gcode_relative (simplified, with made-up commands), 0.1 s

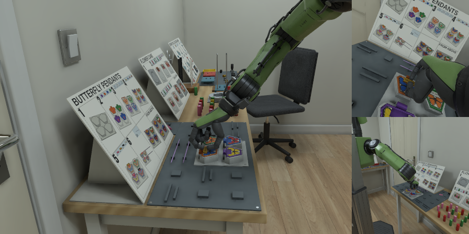R 337 -369 24, 15 12 -98, 87 -49 7, 1, tips 18 35 106, 19 56 108, 7 45 63, -11 43 55. Base. Camera 658 392 421, -28 -90 -32, -95 31 -6

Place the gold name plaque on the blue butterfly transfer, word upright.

G91 G1 X0.0 Y0.0 Z0.0 A0.0 B0.0 C0.0 S2.0
M100 (thumb) 0.1 -3.0 0.0
M100 (index) -0.1 3.0 0.0
